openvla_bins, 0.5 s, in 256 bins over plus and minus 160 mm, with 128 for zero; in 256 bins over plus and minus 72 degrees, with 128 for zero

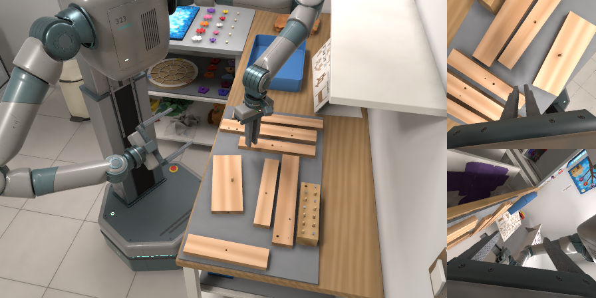R -152 -72 1301, 69 -52 51, -52 -84 -15, 120. L 98 -27 1348, -1 72 69, -84 37 -40, 15. Base. Camera 1818, -1 -71 -71

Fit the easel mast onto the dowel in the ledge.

128 128 128 128 128 128 238 169 76 168 129 103 104 30 128 128 128
